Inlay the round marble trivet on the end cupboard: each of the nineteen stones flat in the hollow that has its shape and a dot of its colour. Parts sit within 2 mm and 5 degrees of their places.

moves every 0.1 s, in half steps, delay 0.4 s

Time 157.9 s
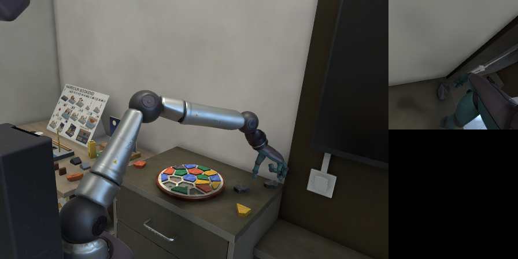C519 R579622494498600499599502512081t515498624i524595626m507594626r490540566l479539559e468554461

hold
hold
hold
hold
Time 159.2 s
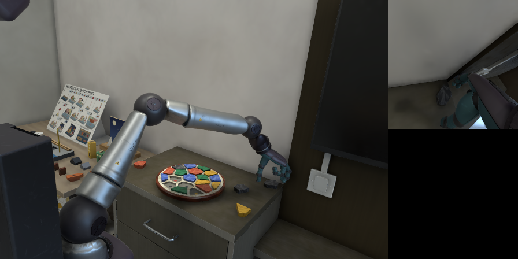C519 R582625494500600499599500515081t515498624i524595626m507594626r490540566l479539559e472556461

R484500501
R471500503
R463498506
R458498507
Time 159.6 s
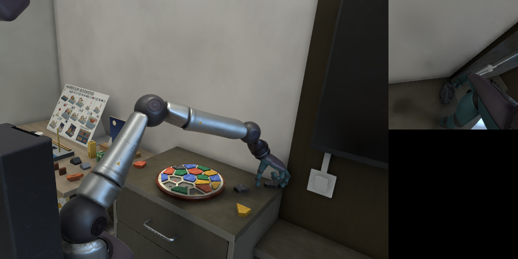C519 R581630494500600500599500515081t515498624i524595626m507594626r490540566l479539559e472557462

R458498507
R457498505
R457500505
R459500505
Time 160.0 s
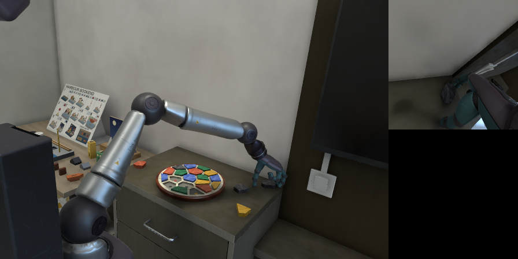C519 R578631495500600500599500515081t515498624i524595626m507594626r490540566l479539559e469556462

R469498505
R479496503
R492490501
R498482498
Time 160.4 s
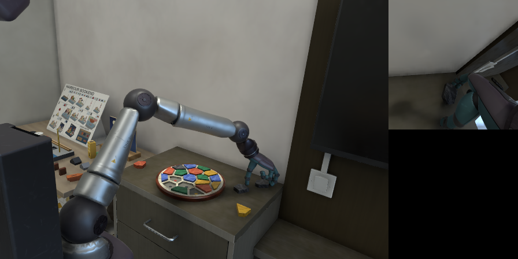C519 R571630496500600500599500515081t515498624i524595626m507594626r490540566l479539559e463553462

R503468496
R501460496
R500466498
hold
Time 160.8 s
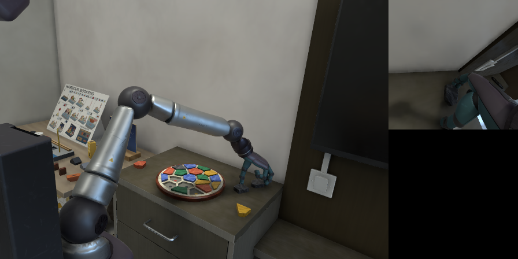C519 R567630497500600500599500515081t515498624i524595626m507594626r490540566l479539559e460552462

hold
hold
hold
hold
